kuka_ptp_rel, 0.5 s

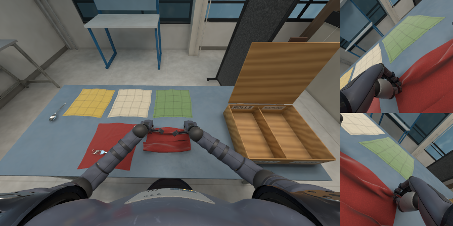R joints 14 27 -50 102 -3 -65 55, 472 -110 15, 4 0 -100, 100 3 4, 0, tips 15 50 120, 20 59 126, 2 54 125, -13 50 122, -28 52 109. L joints 8 22 -38 102 -1 -66 41, 474 128 16, -2 0 -100, -100 4 2, 0, tips 15 -39 125, 21 -53 126, 4 -53 126, -12 -52 122, -28 -51 109. Torso joints 833. Base. Head 0 54. Camera 122 0 715, 58 0 -81, 0 -100 0

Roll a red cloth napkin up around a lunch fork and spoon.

R: PTP_REL {A1 0.29, A2 1.49, A3 -0.86, A4 3.11, A5 0.61, A6 -1.75, A7 0.53}
L: PTP_REL {A1 -1.50, A2 1.23, A3 0.20, A4 3.64, A5 -0.86, A6 -0.51, A7 0.26}
L: GRIP(0.1)
L: SET_thumb({thumb_x 3.6, thumb_y -34.5, thumb_z -16.8})
L: SET_index({index_x -2.7, index_y 18.7, index_z -8.6})
L: SET_middle({middle_x 0.7, middle_y 10.8, middle_z -4.5})
L: SET_ring({ring_x 0.0, ring_y 2.4, ring_z 0.4})
L: SET_little({little_x -0.2, little_y 1.8, little_z -0.3})
